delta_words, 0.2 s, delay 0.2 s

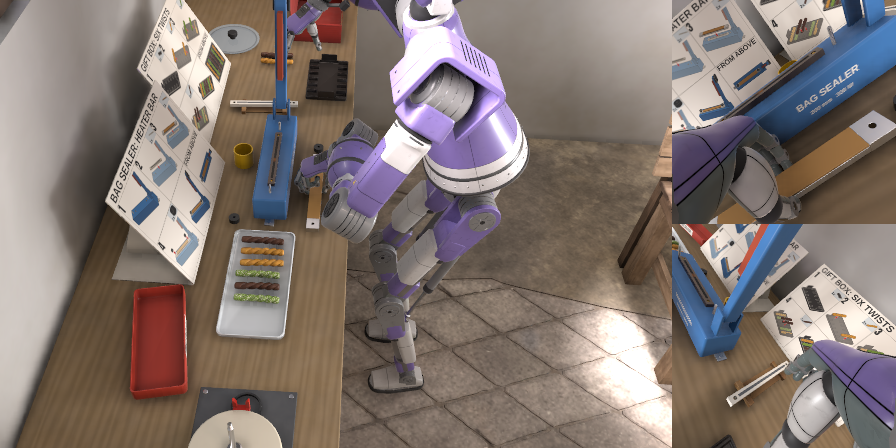R -63 1114 1697, 0 100 0, -89 0 -45, 96, tips 15 -12 123, 21 106 124, 4 106 125, -13 107 122. L -10 1256 1283, 0 100 0, 100 0 -4, 29, tips 15 -23 124, 23 -67 125, 6 -67 125, -10 -42 59. Base. Camera 2032, 3 74 68, 100 -4 0

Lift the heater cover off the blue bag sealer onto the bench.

R right 0 L down 2 tipaway 0 open 5t500503501i500497501m500497500r500500500 B500500500
